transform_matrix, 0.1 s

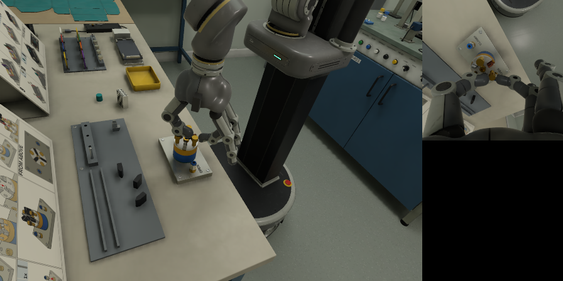R 548 232 936, 0 0 -100, -68 73 0, 12, tips 0 -19 157, 30 95 176, 0 16 160, -30 95 176. Base. Camera 841 601 1357, -51 -55 -66, -81 56 16
matrix: -0.733 -0.680 0.001 0.548 -0.680 0.733 0.002 0.232 -0.002 0.001 -1.000 0.936; gripper: 0.012; thumb: 0.000 -0.019 0.157; index: 0.030 0.095 0.176; middle: 0.000 0.016 0.160; ring: -0.030 0.095 0.176
base: 0.000 0.000 0.000

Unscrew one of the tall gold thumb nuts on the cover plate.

matrix: -0.960 -0.281 0.002 0.549 -0.281 0.960 0.002 0.232 -0.002 0.001 -1.000 0.936; gripper: 0.013; thumb: 0.000 -0.019 0.158; index: 0.030 0.099 0.175; middle: 0.000 0.017 0.160; ring: -0.030 0.099 0.175
